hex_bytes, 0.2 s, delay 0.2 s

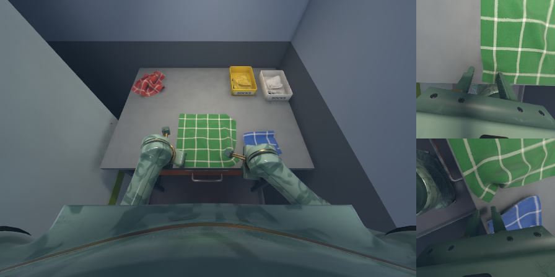R 147 543 196, 1 95 31, 9 -31 95, 25. L -133 549 214, 5 97 26, 99 0 -17, 50. Base. Head 0 60. Camera 1375, 0 87 50, 100 0 0

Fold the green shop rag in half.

7FD803803800800800C5F8018017F98008008008B8800800800800800
